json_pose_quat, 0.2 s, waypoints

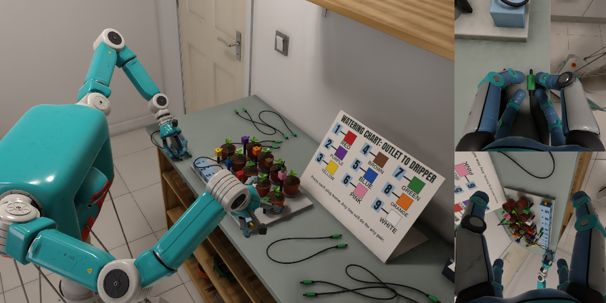R 603 -138 249, 25 60 -76, -96 24 -12, 126, tips 0 -73 123, 72 0 123, 0 72 123, -72 0 123. L 312 377 20, 42 -56 -72, -25 -83 50, 23, tips 0 18 123, 19 0 122, 0 -19 122, -18 0 122. Base. Camera 604 -938 1003, -6 81 -59, 100 8 0
{"right": {"position": [0.603, -0.138, 0.249], "rotation": [0.305, -0.593, 0.727, 0.165], "gripper": 0.126, "thumb": [0.000, -0.073, 0.123], "index": [0.072, 0.000, 0.123], "middle": [0.000, 0.072, 0.123], "ring": [-0.072, 0.000, 0.123]}, "left": {"position": [0.312, 0.377, 0.020], "rotation": [0.285, 0.924, -0.059, 0.246], "gripper": 0.023, "thumb": [0.000, 0.018, 0.123], "index": [0.019, 0.000, 0.122], "middle": [0.000, -0.019, 0.122], "ring": [-0.018, 0.000, 0.122]}, "base": [0.000, 0.000, 0.000]}

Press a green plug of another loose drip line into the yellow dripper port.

{"left": {"position": [0.311, 0.376, 0.018], "gripper": 0.025, "thumb": [0.000, 0.019, 0.123], "index": [0.020, 0.000, 0.123], "middle": [0.000, -0.020, 0.123], "ring": [-0.019, 0.000, 0.123]}}
